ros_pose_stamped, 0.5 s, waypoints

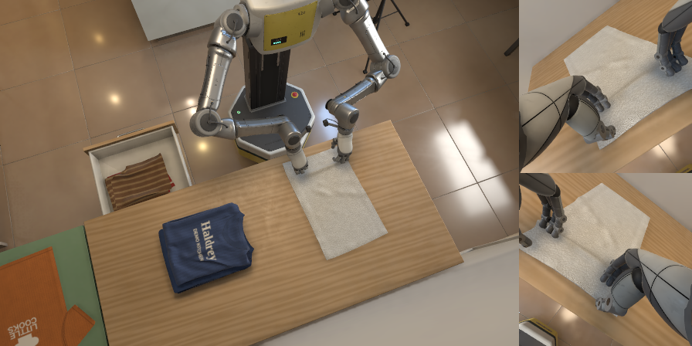R 554 -90 846, -29 8 -95, 95 9 -28, 33, tips 15 26 134, 25 75 135, 7 75 135, -12 76 131. L 570 81 845, -18 -9 -98, -98 8 17, 38, tips 14 -25 134, 25 -78 135, 6 -79 135, -11 -77 132. Base. Camera 1081 -469 2459, -31 11 -94, 33 94 0
right_pose: {position: {x: 0.5538, y: -0.0898, z: 0.8455}, orientation: {x: -0.672, y: -0.725, z: 0.069, w: 0.137}}
right_gripper: {position: 0.0330}
right_thumb: {thumb_x: 0.0146, thumb_y: 0.0260, thumb_z: 0.1338}
right_index: {index_x: 0.0248, index_y: 0.0753, index_z: 0.1350}
right_middle: {middle_x: 0.0068, middle_y: 0.0752, middle_z: 0.1352}
right_ring: {ring_x: -0.0115, ring_y: 0.0760, ring_z: 0.1314}
left_pose: {position: {x: 0.5701, y: 0.0813, z: 0.8450}, orientation: {x: 0.677, y: -0.729, z: -0.028, w: 0.096}}
left_gripper: {position: 0.0377}
left_thumb: {thumb_x: 0.0143, thumb_y: -0.0246, thumb_z: 0.1338}
left_index: {index_x: 0.0249, index_y: -0.0777, index_z: 0.1351}
left_middle: {middle_x: 0.0063, middle_y: -0.0794, middle_z: 0.1348}
left_ring: {ring_x: -0.0114, ring_y: -0.0774, ring_z: 0.1316}
base: {forward: 0.0000, left: 0.0000, turn_left: 0.000}

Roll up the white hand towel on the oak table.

right_pose: {position: {x: 0.5571, y: -0.0854, z: 0.8433}, orientation: {x: -0.672, y: -0.727, z: 0.061, w: 0.129}}
right_gripper: {position: 0.0327}
right_thumb: {thumb_x: 0.0152, thumb_y: 0.0267, thumb_z: 0.1339}
right_index: {index_x: 0.0248, index_y: 0.0745, index_z: 0.1350}
right_middle: {middle_x: 0.0068, middle_y: 0.0753, middle_z: 0.1352}
right_ring: {ring_x: -0.0115, ring_y: 0.0754, ring_z: 0.1313}
left_pose: {position: {x: 0.5580, y: 0.0778, z: 0.8430}, orientation: {x: 0.676, y: -0.725, z: -0.054, w: 0.122}}
left_gripper: {position: 0.0297}
left_thumb: {thumb_x: 0.0147, thumb_y: -0.0301, thumb_z: 0.1327}
left_index: {index_x: 0.0247, index_y: -0.0724, index_z: 0.1341}
left_middle: {middle_x: 0.0063, middle_y: -0.0757, middle_z: 0.1351}
left_ring: {ring_x: -0.0114, ring_y: -0.0766, ring_z: 0.1316}
base: {forward: 0.0001, left: -0.0001, turn_left: 0.000}
